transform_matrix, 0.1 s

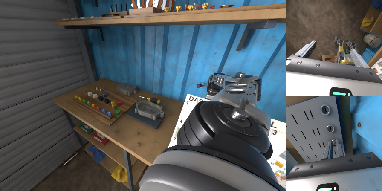R 25 -783 60, 0 0 -100, -2 -100 0, 11. L 339 302 354, 0 0 -100, 0 -100 0, 110. Base. Head -58 32. Camera 87 -74 507, 45 -72 -53, -85 -53 0
right matrix: 1.000 -0.017 0.003 0.025 -0.017 -1.000 0.002 -0.783 0.003 -0.002 -1.000 0.060; gripper: 0.011
left matrix: 1.000 0.000 0.001 0.339 0.000 -1.000 -0.002 0.302 0.001 0.002 -1.000 0.354; gripper: 0.110
base: 0.000 0.000 0.000
head: -1.013 0.559

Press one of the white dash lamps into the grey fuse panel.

right matrix: 1.000 -0.016 0.002 0.025 -0.016 -1.000 0.004 -0.783 0.002 -0.004 -1.000 0.047; gripper: 0.000
left matrix: 1.000 0.000 0.000 0.340 0.000 -1.000 0.000 0.301 0.000 0.000 -1.000 0.354
head: -1.011 0.559
